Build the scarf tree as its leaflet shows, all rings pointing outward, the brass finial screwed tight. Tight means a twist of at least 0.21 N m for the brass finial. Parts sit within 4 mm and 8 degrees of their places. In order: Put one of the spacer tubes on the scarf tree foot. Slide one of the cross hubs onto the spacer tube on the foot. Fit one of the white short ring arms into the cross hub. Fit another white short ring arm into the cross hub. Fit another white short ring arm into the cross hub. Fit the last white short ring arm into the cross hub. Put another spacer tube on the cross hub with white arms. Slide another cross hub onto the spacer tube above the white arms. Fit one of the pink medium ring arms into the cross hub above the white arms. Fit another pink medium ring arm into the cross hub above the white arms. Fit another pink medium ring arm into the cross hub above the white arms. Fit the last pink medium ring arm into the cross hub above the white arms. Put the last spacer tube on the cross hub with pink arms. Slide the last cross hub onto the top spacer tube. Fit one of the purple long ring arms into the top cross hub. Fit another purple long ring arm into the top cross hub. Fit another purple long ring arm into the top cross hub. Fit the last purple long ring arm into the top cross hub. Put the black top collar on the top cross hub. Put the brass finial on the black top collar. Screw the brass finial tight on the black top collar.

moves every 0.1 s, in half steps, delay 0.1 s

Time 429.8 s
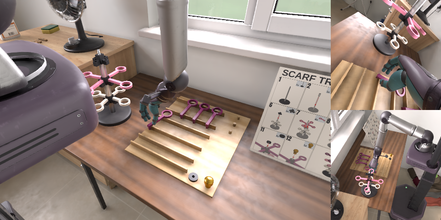C537 R480626401498600497427501569022t515528625i524565625m506566625r490540566l478539559e500486374

R501518498
hold
hold
hold
R499500497
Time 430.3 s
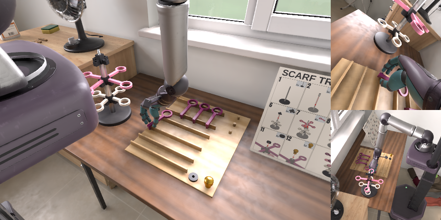C537 R480629401498600497427501569022t515528625i524565625m506566625r490540566l478539559e500490375

Rt500506500i500495500m500496500
hold
Ri500494500m500495500
R499500497t500507499i500494500m500495500
Rt500506499i500494500m500495500
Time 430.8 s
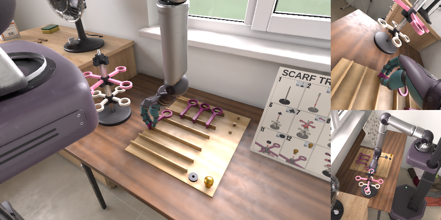C537 R480629401498600497427501569013t515532625i524560626m506561625r490540566l478539559e500490375

Rt500506500i500494500m500495500
Rt500502499i499497499m500499500
Rt501508498i498496498m500498499r500500499
Rt501513495i498494497m500496497r500500497l501500497
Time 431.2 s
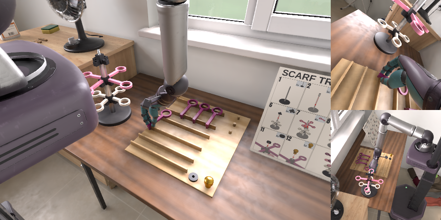C537 R480628401498600497427501569009t515534625i524557626m506558626r490540566l478539559e500490375

Rt502516495i498492497m500494497
Rr500500497
Rt501513495i498491497r500500497l501500498
Rl500500498
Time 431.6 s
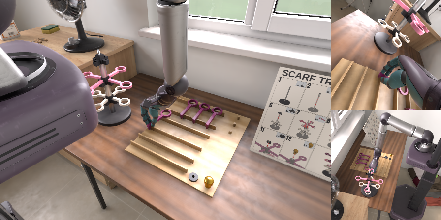C537 R480629401498600497427501569007t515536624i524558626m506558625r490540562l479539556e500490375

Rr500500497l500500498
R501498498
Rr500501497l500501498
R501494498
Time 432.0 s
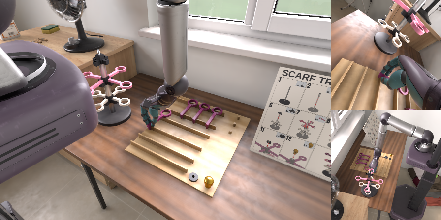C537 R480629401498600497427501569007t515536624i524558626m506558625r490540559l479540554e500490374

R499476497
R498450499t502513496i499492497r499501498l500501498
R497412505501500503500
R495382513502498505500
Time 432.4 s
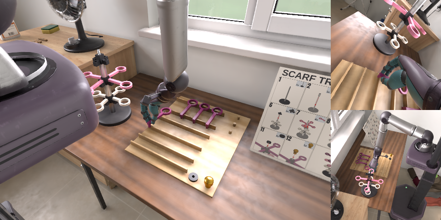C537 R480624401498600497427501569007t515535624i524557626m506558625r490541557l478541552e500487374

R490354524501496507500r500502499e455378486
R483342532502494510500e441372483
R475336539499492511500e429374481
R464340547500490509500
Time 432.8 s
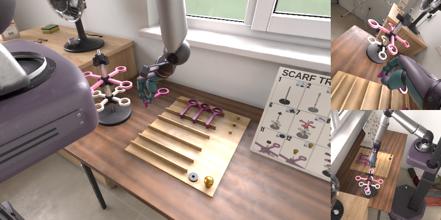C537 R478600405494600498426497567007t515535624i524557626m506558625r490543556l478541551e493467372

R447348558501488507500
R431360568500488504500
R410382577502486501500
R392402586502484496500
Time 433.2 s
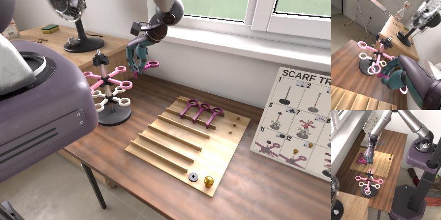C537 R469575415491600497422494562007t515535624i524557626m506558625r490543556l478541551e479449369

R380420593501482494500
R379432595502478492500
R392454582501476489500
R412480558501474489500e444510525
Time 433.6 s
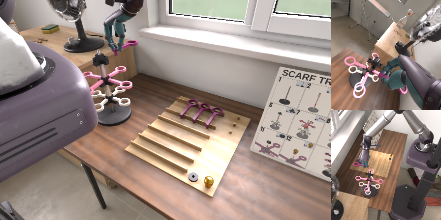C537 R450561432495600497415497553007t515535624i524557626m506558625r490543556l478541551e462441370

R441508523499482493500t503514496m499493497
R465524498
R484522487500496500500
hold
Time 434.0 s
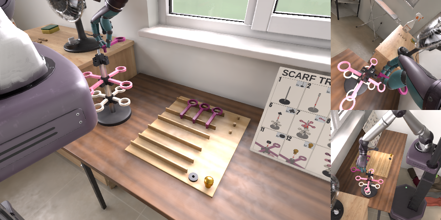C537 R440562436499600496410501544007t515535624i524557626m506558625r490543556l478541551e455443373

R498504495
hold
hold
hold
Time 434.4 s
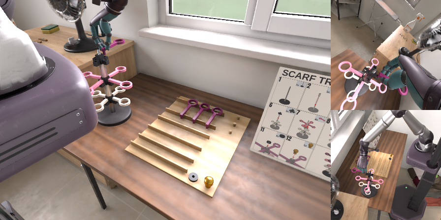C537 R439564436499600496410501544007t515535624i524557626m506558625r490543556l478541551e455444374

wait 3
R500500496505504503500
R501500494508508506500
R503502495
R503502495
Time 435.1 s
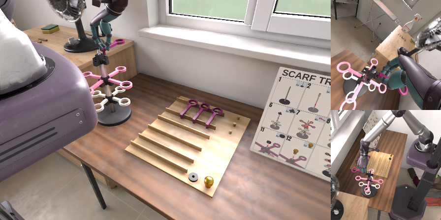C537 R439564436497600499411498546007t515535624i524557626m506558625r490543556l478541551e456444374

R500504496
R499504497
R499508497
R499510497
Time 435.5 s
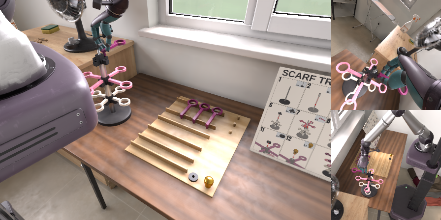C537 R439565435496600500412497547007t515535624i524557626m506558625r490543556l478541551e458444374

R499514497
R499514497
R499516497
R499514497501498498500
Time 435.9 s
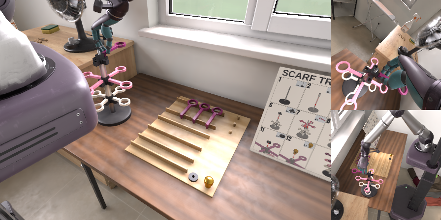C537 R439567436496600500412497547007t515535624i524557626m506558625r490543556l478541551e458445375

R499510497
hold
hold
hold
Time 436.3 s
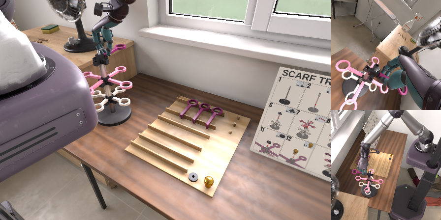C537 R439569436497600500411497546007t515535624i524557626m506558625r490543556l478541551e458447376

Rt501507498i499497499m500497499
R500496496t501500500i500499500m500499500
R500494496t500498500i500502500m500502500
Rt500496500i500504500m500504500
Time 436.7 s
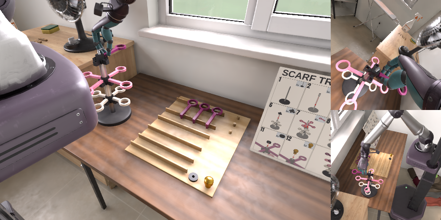C537 R439569436497600500411497546009t515534625i524558626m506558626r490543556l478541551e458447376

R501494498t500494500i500509500m500508500r500499502l500499501
R501492498i500507500m500506500r500497503l501497503
R504474502t500497500r500499505l501498505
R509460505i500501500r500499503
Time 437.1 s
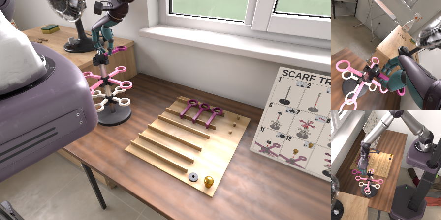C537 R439568436497600500411497546022t515528625i524565626m506565625r490541558l478539553e458446375

R536476501500498500500r500501505
R565510491500496500500r500499505l500500502
R596558475497496501500r500499505e560544520
R611590463497498501500l500500502
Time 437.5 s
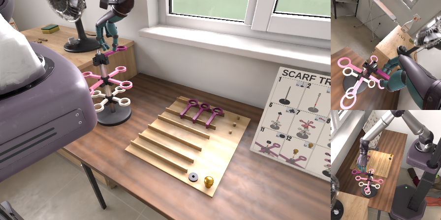C537 R446566436497600500410497545023t515528625i524566626m506566625r490541564l479539557e459445374

R626600453496506500500
R636596451496514500500l500500502
R643588455496518500500
R644590457498516499500
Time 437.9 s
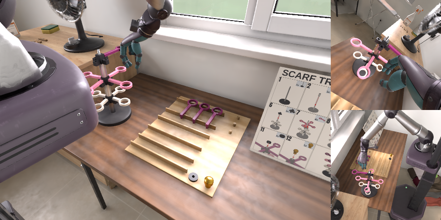C537 R467582429496600497412498548023t515528625i524566626m506566625r490540566l478539559e472455378

R643592459e589588499
R640596460499506497500e588598496
R638598459500504496500
R631600460
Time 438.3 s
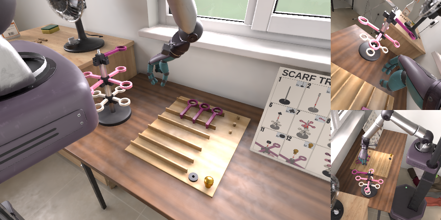C537 R491598422497600496415499553023t515528625i524566626m506566625r490540566l478539559e487470378

R610604467
R585604474
R551592484501500498500
R525572491
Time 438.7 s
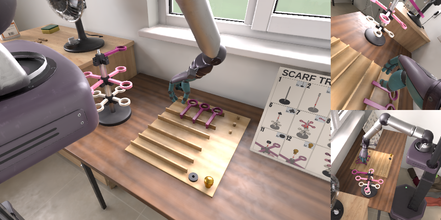C537 R510616417498600496416500554023t515528625i524566626m506566625r490540566l478539559e497489377

R509542496
R502520496
R501504498
hold
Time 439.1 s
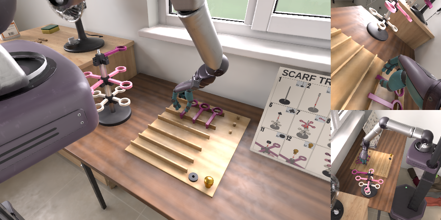C537 R512623417498600497416500554023t515528625i524566626m506566625r490540566l478539559e499499376

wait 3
R501510498501500498500
R503522499
R503530499
R503526499
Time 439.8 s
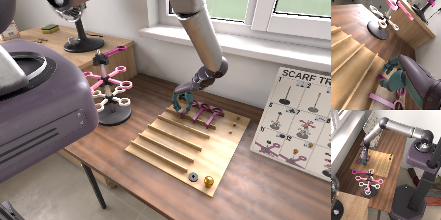C537 R512626417499600497416501554023t515528625i524566626m506566625r490540566l478539559e500500376

R501518498
hold
hold
Rm501500500
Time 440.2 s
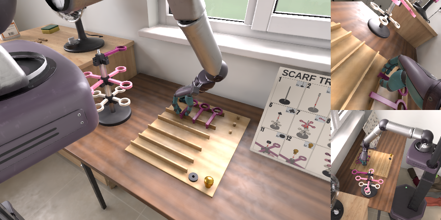C537 R512629417499600497416501554023t515528625i524566626m506565625r490540566l478539559e500504376

hold
Rt500501500
Rt500506500i500493500m500495500
hold
Ri499493499
Rt500506499i499493499m500495500
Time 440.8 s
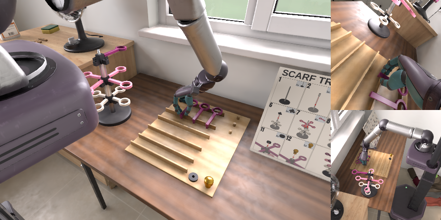C537 R512629417499600497416501554014t515532625i524560626m506561625r490540566l478539559e500504376

Rt500506500i500494500m500495500
Rt500501500i500499500m500495500
Rt500502499i500499499m500499499
R499500497t501508497i499496498m500498498r500500499
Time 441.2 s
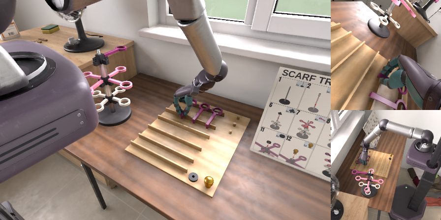C537 R512629417499600497416501554009t515533625i524557626m507558626r490540566l478539559e500504376

Rt501514496i499494498m499496498r500500497l501501497
Rt501516495i498492498m499494498
Rm499494497r500500497
Ri498492497m500493497r500500497l501500498
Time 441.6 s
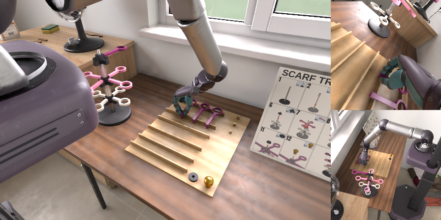C537 R512629417499600497416501554007t515535624i524556626m506558625r490540563l479540557e500504376

Rl500500498
Rt502515495r500500497l500500498
hold
Rr500501497l500501498
R499486497e506490497
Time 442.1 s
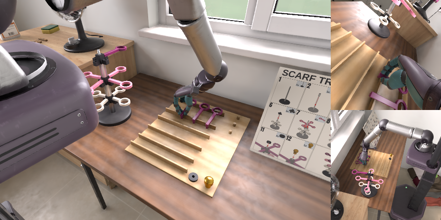C537 R512629417499600497416501554007t515535624i524556625m507557625r490540560l479540554e500504376

R499466497
R491438495501508503500r500501498l500501498
R480418492503522508500
R459402483503544515500
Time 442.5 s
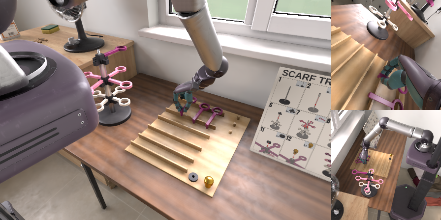C537 R512623417498600497417500556007t515535624i524556625m507558625r490541557l478541552e500499376

R440394476507564522500r499501499
R425388470509580525500e532368422
R416386470511590526500
R418394471510590523500
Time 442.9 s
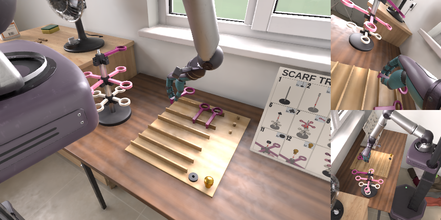C537 R501605414487599504444489582007t515535624i524556625m507558625r490542556l478542551e503479369

R425408475509582518500e529416400
R432422478506574514500e515436422
R438432481504570513500e492444460
R439438484503570513500
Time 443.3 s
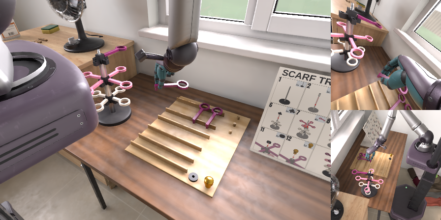C537 R489589411482597518490480597007t515535624i524556625m507558625r490542556l478542551e508462352

R441442488501574512500
R441444492498580512500
R440446494497584514500
R439448496495588513500
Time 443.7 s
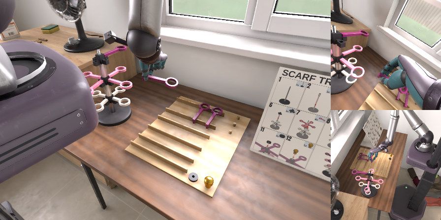C537 R478579409484595525533481592007t515535624i524556625m507558625r490542556l478542551e499452354

R438452497495588513500
R438456502495588513500
R436458503495586513500
R432458505494582511500t503514495r500501500
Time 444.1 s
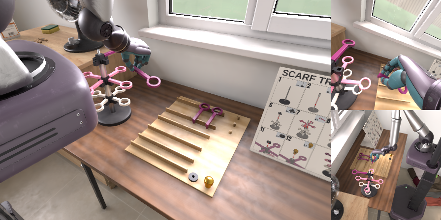C537 R468571409490595530575488565007t515535624i524556625m507558625r490542556l478542551e479443363

R427460507493580510500e405472514
R420462510489578508500e430488513
R412462513485580508500e447504520
R401462516478582507500e455516531
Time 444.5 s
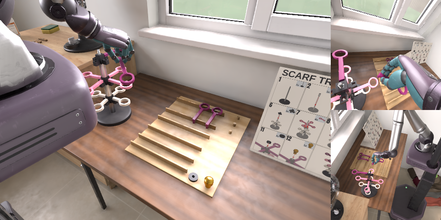C537 R457565411499596528597494524007t515535624i524556625m507557625r490543556l478542551e463438366

R392462518473582509500e460530542
R386464520469580511500
R399480525470570514500
R424500530477558513500
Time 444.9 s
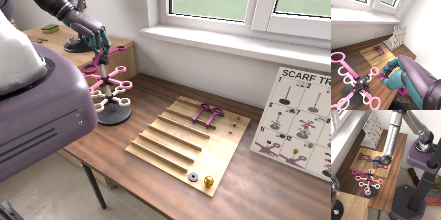C537 R440559413504599513598499478007t515535624i524556625m507557625r490543556l478542551e456442372

R458520533486540511500
R486532531
R501528521
R503516511500502500500
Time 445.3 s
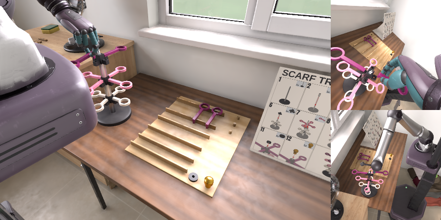C537 R432562418500600503591501458007t515535624i524556625m507557625r490543556l478542551e453451380

hold
hold
hold
hold
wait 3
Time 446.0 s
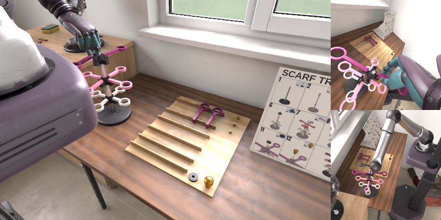C537 R433564419500600503590501457007t515535624i524556625m507557625r490543556l478542551e453453382

R496500498497506496500
R492500498497510492500
R492502498497510492500
R495502497498506495500
R500502496
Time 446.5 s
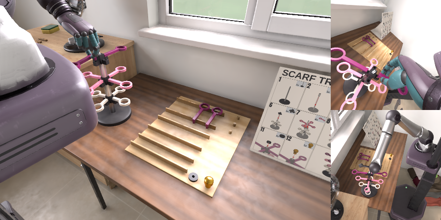C537 R432564419504600502589498454007t515535624i524556625m507557625r490543556l478542551e451455383

R502502496
R501506498
R499512497
R499516497
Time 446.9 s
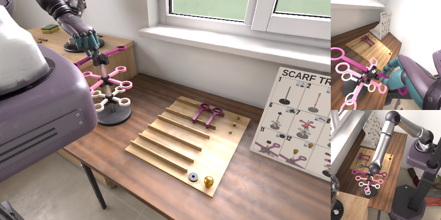C537 R432565419504600501588497453007t515535624i524556625m507557625r490543556l478542551e451456384

R500516496
R502516496500498500500
R502514496
hold
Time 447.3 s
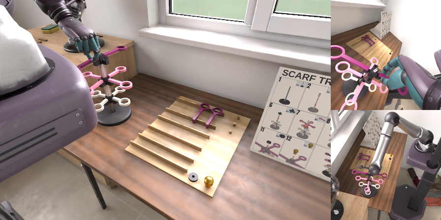C537 R432568419505600501588496453007t515535624i524556625m507557625r490543556l478542551e451458385

R500504496500498500500
hold
hold
hold
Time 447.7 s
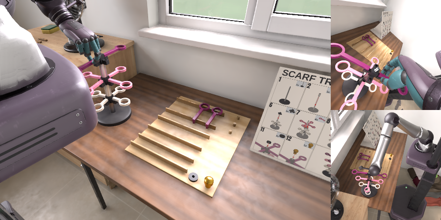C537 R432569419505600501589496454007t515535624i524556625m507557625r490543556l478542551e450458385

R501498498t500507498i499496498m499497498
R501496498t499500500i500499500m500499500
R501494498t500498500i500502500m500502500
Rt500496500i500504500m501504500
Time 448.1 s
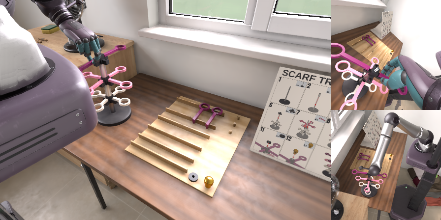C537 R432569419505600501589496454009t515533624i524557626m506558625r490543556l478542551e451458385

Rt501494500i500509500m500508500r500499502l500499501
R500492496t500495500i500508500r500500504l500499503
R497474492t500498500i500505500r500499504l500499503
R499456484m500501500l501498506
